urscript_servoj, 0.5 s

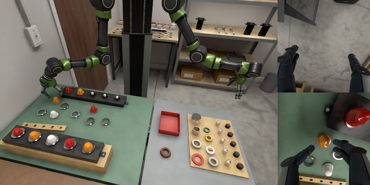R joints 43 2 105 -22 -74 -146, 385 -556 60, 0 0 -100, -22 98 0, 48, tips 0 -33 146, 12 32 147, -12 32 146. L joints 61 33 62 -37 -112 -70, 294 725 58, 0 0 -100, -100 0 0, 126, tips 0 75 145, 12 -74 147, -12 -74 147. Torso joints 667. Camera 1165 -7 761, -76 2 -65, 1 100 3
servoj([0.7482, 0.0433, 1.8331, -0.3877, -1.2888, -2.5427]) # right
rq_move(158) # right
set_thumb([0.000, -0.033, 0.146]) # right
set_index([0.012, 0.032, 0.147]) # right
set_middle([-0.012, 0.032, 0.146]) # right
servoj([1.0586, 0.5686, 1.0802, -0.6486, -1.9547, -1.2143]) # left
rq_move(0) # left
set_thumb([0.000, 0.075, 0.145]) # left
set_index([0.012, -0.074, 0.147]) # left
set_middle([-0.012, -0.074, 0.147]) # left
set_torso([0.667])

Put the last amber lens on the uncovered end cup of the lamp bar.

servoj([0.7480, 0.0316, 1.7671, -0.3979, -1.2165, -2.5114]) # right
rq_move(195) # right
set_thumb([0.000, -0.023, 0.146]) # right
set_index([0.012, 0.022, 0.147]) # right
set_middle([-0.012, 0.023, 0.146]) # right
